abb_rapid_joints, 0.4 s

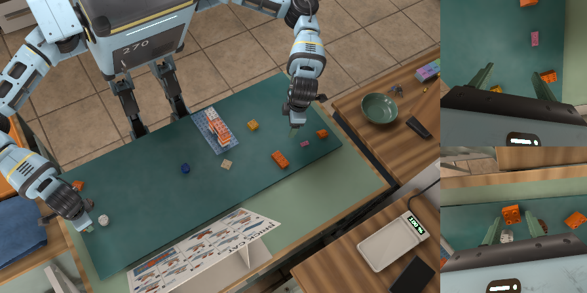R joints 88 65 -78 89 -100 79 -75, 493 -443 834, -1 1 -100, -99 -15 1, 49. L joints 101 50 -84 89 -98 87 -81, 541 318 895, 0 1 -100, 87 -50 0, 81. Torso joints 439. Base. Camera 981 -294 2019, -38 27 -88, 51 86 4
T_ROB_R: MoveAbsJ [87.8,64.8,-78.3,89.0,-99.5,78.9,-74.6], vmax, fine, tool0;
T_ROB_R: g_MoveTo 48.6;
T_ROB_L: MoveAbsJ [100.7,50.0,-84.2,89.4,-98.1,86.6,-80.8], vmax, fine, tool0;
T_ROB_L: g_MoveTo 80.8;
Set_torso [438.7];
Set_base [0.0,0.0,0.0];

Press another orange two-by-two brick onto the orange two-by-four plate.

T_ROB_R: MoveAbsJ [87.8,64.9,-78.3,89.0,-99.5,78.9,-74.6], vmax, fine, tool0;
T_ROB_R: g_MoveTo 18.6;
Set_base [0.1,-0.1,0.0];
